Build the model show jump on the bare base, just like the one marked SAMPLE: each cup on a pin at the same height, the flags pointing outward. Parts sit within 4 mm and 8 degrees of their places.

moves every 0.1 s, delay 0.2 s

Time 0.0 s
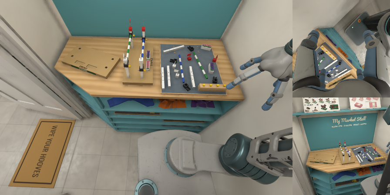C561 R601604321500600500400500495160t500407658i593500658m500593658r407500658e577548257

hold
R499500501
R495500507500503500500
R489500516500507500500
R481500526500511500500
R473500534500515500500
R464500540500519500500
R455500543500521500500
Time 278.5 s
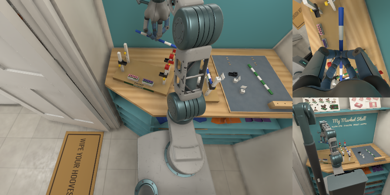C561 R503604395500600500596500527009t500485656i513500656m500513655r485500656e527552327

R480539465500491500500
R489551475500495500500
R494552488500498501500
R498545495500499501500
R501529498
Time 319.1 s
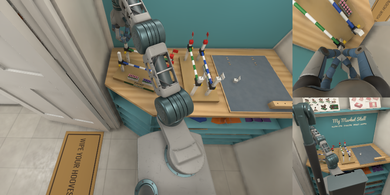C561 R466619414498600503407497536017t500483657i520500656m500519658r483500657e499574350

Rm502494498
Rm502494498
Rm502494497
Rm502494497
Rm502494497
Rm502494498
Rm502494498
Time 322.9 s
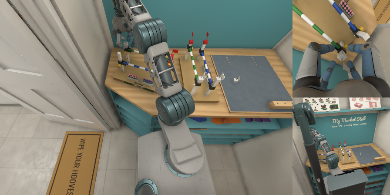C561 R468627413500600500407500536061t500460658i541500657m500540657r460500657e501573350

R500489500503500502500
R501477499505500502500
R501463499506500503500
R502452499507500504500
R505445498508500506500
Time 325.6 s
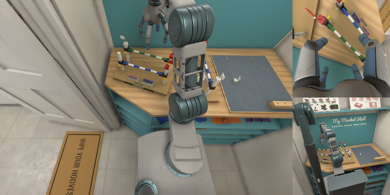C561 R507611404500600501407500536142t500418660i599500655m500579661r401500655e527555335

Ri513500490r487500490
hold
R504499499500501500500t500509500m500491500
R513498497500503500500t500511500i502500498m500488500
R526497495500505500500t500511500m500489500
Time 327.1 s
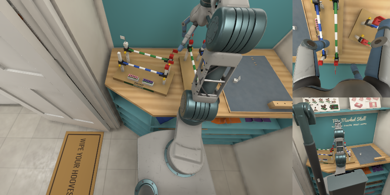C561 R565607391500600500433500574092t500445658i624500638m500556658r376500638e551550321

R562515486500516500500t500512500m500488500
R562519486500515500500t500513500m500488500
R560522487500514500500t500513500m500488500
R559524487t500513500m500488500
R558525487500495499500t500508500m500488500
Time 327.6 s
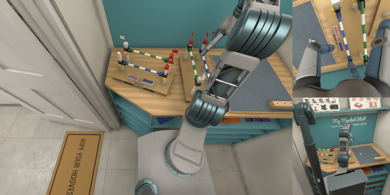C561 R598616384499600500457500590055t500464658i624500638m500539658r376500638e565551320

R555525487500482499500t500506500m500493500
R550524489501469499500t500504500m500494500
R545525490501461500500t500503499m500497499
R541529491500458500500t500506498i498500502m500492497r503500503
R536534493500463499500t500501500i500500499m500498500r499500500
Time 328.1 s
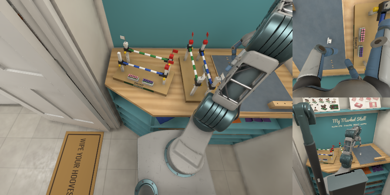C561 R627630377499600500426499567033t500475658i624500638m500527658r376500638e582556321

R525537495501473499500t500499501
R514533497501484499500
R505522499500493499500
R500511500
R499504500
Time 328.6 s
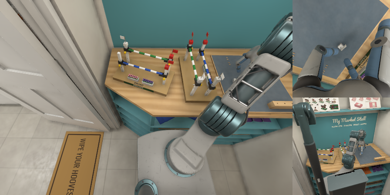C561 R638646374499600500405499530031t500475658i624500638m500525657r376500638e592560323

hold
hold
hold
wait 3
R500509500
R500520500
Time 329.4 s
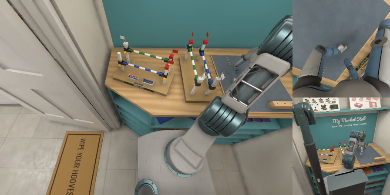C561 R638647374500600500404500530031t500475658i624500638m500525658r376500638e593561323

R501532501
R501536501
R500528500
R499516499
R500506499
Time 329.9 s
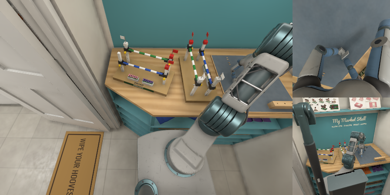C561 R639661375500600499404500530031t500475658i624500638m500525658r376500638e596565327

R500502500
hold
hold
Rt500506500m500495500
hold
Rt500506500m500495500
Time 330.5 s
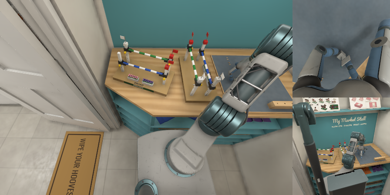C561 R639664375500600500404500530031t500475658i624500638m500525658r376500638e596565327

Rt500506500m500495500
Rt500506500m500495500
Rt500502499m500499499
Rt500504497i499500501m500494496r502500501
Ri495500504m500492496r505500504
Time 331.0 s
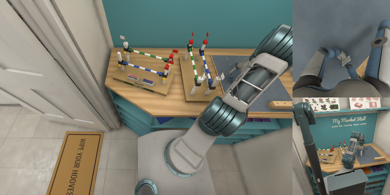C561 R639664375500600500405500530018t500483659i624500638m500520659r376500638e596565327

Rt500505498i494500506r507500506
Ri493500506r507500505
Ri493500505r507500505
R500498500r507500505
R500496500
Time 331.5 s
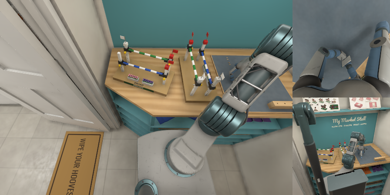C561 R639664375500600500404500530017t500483658i618500644m500519657r383500644e596565327

R500493500i494500504r504500503
R500490500i494500504r504500503
R500481500r505500503
R500470500
R499456500
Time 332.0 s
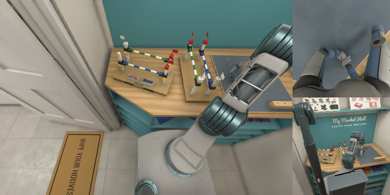C561 R639660374500600500405500530017t500484658i609500649m500519658r390500649e595563326

R497445501
R485442504500502500500
R471447507500505500500
R455461511500510501500
R445475514500515501500
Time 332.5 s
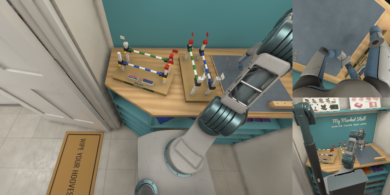C561 R636637375500600500405500531017t500484658i608500650m500519658r393500651e589558322

R439485515499517501500
R436489515499517500500
R436490515500517500500
R437490516501517500500
R437491515502517501500
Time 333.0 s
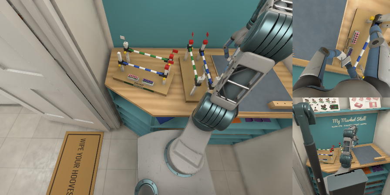C561 R604623383501600500418500557017t500484658i608500650m500519658r394500651e567551319

R437491515502517501500
R437490515502517501500
R437490515503517501500
R438491515503517501500
R438490515504518502500
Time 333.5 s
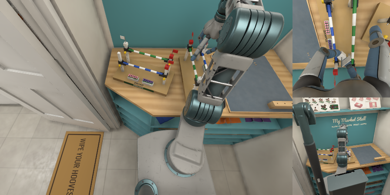C561 R570618391501600504440498580017t500484658i608500650m500519658r394500651e551549318

R437490515504517503500
R437491514504517503500
R438491514504517503500
R438491514504517504500
R437492513503517505500
